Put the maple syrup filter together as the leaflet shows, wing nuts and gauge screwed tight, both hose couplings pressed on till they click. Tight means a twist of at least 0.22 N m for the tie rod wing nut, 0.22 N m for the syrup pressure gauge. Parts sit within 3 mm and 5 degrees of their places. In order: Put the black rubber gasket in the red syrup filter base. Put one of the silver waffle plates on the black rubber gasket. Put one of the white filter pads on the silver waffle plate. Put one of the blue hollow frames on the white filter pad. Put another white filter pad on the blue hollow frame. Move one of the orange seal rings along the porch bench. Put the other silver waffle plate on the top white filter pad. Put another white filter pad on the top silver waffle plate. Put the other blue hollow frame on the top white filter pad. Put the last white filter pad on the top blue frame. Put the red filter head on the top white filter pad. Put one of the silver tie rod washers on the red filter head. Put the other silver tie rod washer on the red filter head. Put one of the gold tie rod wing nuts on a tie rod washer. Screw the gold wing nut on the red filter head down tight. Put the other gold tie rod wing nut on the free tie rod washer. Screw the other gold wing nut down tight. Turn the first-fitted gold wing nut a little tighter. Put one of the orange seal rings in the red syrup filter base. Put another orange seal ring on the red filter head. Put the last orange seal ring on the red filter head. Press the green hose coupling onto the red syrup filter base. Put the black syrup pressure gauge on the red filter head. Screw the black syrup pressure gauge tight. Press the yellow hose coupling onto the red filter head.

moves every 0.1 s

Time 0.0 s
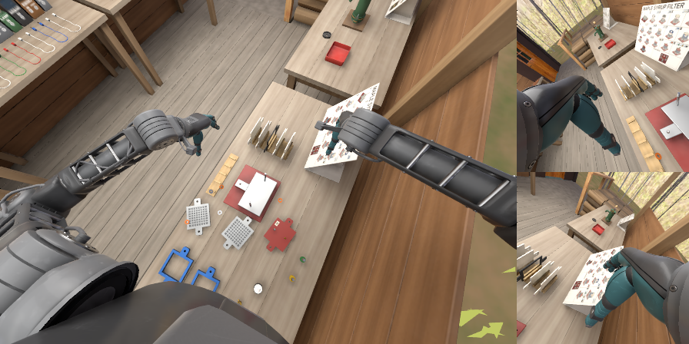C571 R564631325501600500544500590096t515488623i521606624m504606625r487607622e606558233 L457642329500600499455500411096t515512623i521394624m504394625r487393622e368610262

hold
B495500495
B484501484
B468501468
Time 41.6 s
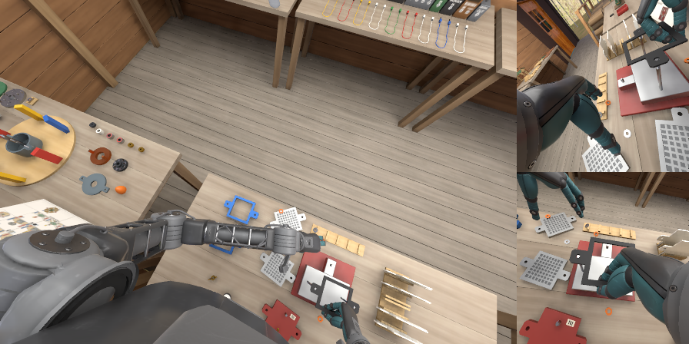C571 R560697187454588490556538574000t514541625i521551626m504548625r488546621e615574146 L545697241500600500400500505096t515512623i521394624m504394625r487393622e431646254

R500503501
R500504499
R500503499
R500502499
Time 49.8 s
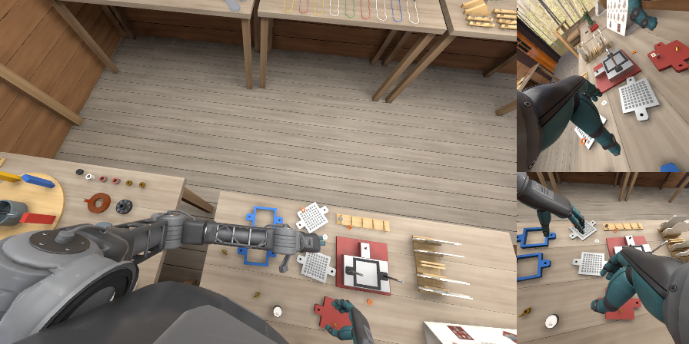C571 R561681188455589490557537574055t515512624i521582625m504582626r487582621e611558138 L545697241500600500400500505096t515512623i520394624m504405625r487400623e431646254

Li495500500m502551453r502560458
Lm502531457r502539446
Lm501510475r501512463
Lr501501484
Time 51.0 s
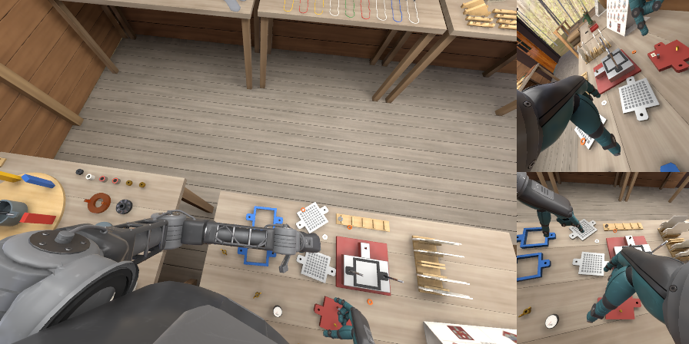C570 R563679192455589490557537574067t514491624i516601625m505546588r489542587e613557143 L547695245500600500400500505072t515512623i515395624m506457575r490460566e433644258

Rm501495484
Rm501498493
Rm500499494r500500497
Rm500500495
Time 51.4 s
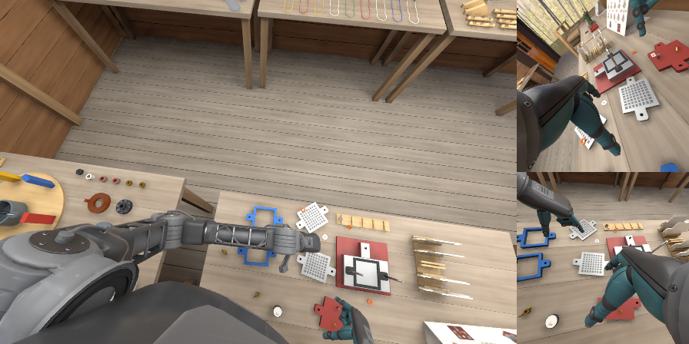C570 R563679192455589490557537574071t516488623i515604624m506543576r490540567e613557143 L547695245500600500400500505072t515512623i515395624m506457575r490460566e433644258

hold
hold
R505509506501497496500t500504501i500498501 L499503497502508497500t500498501i500504501
R510520514502494490500t499517501i499488501 L499507494504517494500t500488502i500517502
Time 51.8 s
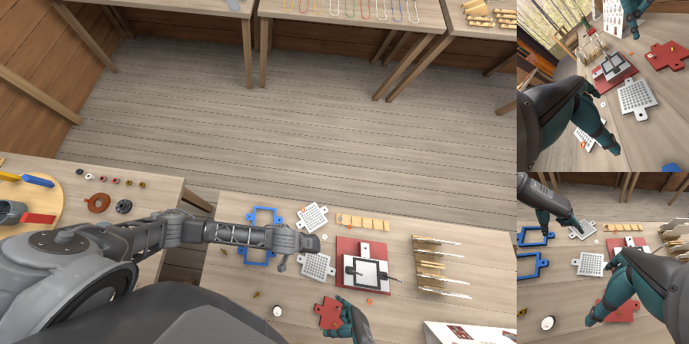C570 R565680192459591490556534576068t516490624i515602625m506544574r490540567e614556141 L547694242503600502401503513069t515511623i515397624m506457575r490460566e433642257

R515532523502491485500 L498511494506524491500t500488501i500517501
R518540527502488481500t500513500i500488500 L498512492507527489500t500487500i500513500
R520545529503487479500t500512500i500490500 L498513491507529489500t500492500i500511500
R521546529504487479500t500508500i500489500 L498513491507530489500i500506500
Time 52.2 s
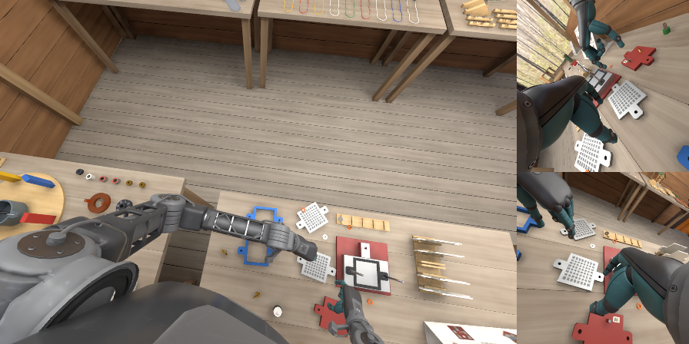C570 R573699205487599489549516586040t515509624i515586626m506544574r490540567e618578154 L547701240520598508415513551044t515496625i515416625m506457575r490460566e432640270

R522544529503487479500t500507500i500490500 L498513492507530489500t500497498i500506500
R519541527503488480500t500504500i500496500 L497513492506530489500t500491500i500505500
R514531520502491485500t500503500i500497500 L498512492506528490500t500489500i500504500
R509520512501494491500t500499500i500498500 L499511493506526490500t500496500i500505500m500500499
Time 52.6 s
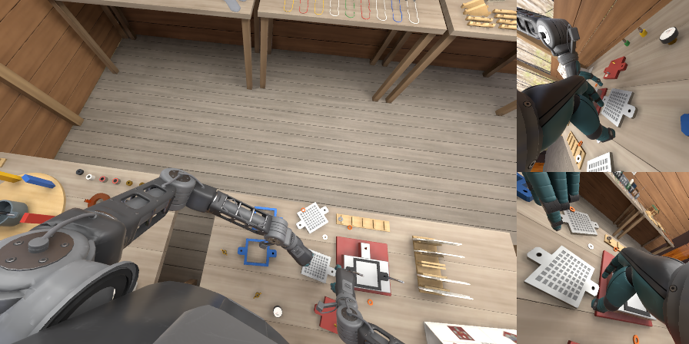C570 R581714214511599493538503593032t515514624i515579626m506544574r490540567e617596165 L546706238536593506442517579035t515489625i515422625m506457575r490460566e439631286

R506511506501496495500t501504500i501492499m500500499r500500498e498510511 L499511493505525491500t500487499i501516498m500500497r500500498
R503505503501498497500t500502500i500497500m500500501r500500499 L499511496506523492500t500501500i500501500m501500500r499500500e521488509
R501502502t500502500i500501500 L499510496506522492500t500498500i500496500m500500501e504507490
Rm500500501r500500501 L497511491505525491500r500500501e498517481
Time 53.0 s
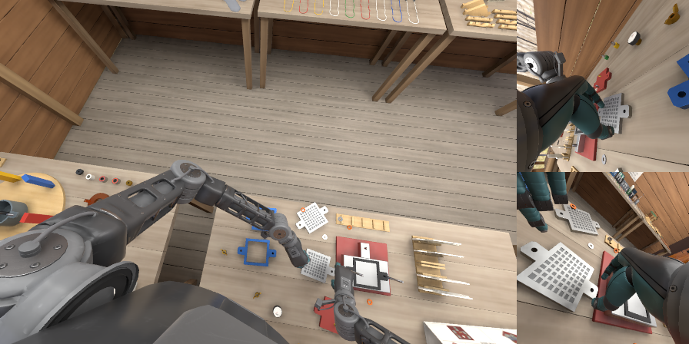C570 R582717216516598494534500594028t515516624i515576625m506543575r490540565e616599168 L546711234550587498478515596029t515484624i515425625m506457574r490460566e447627290

L498512492506529490500
L500513493507530489500
L500512492507529489500
L499511494506524490500
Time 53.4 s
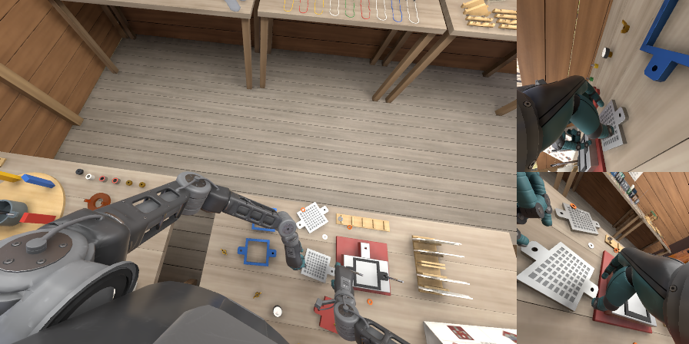C570 R582717216516598494534500594029t515516624i515577625m506543575r490540566e616599168 L546715231559579483521505598029t515484624i515423625m506457574r490460566e451631283

L499508496505518493500
L499505498503510496500
L500502499502505499500
hold
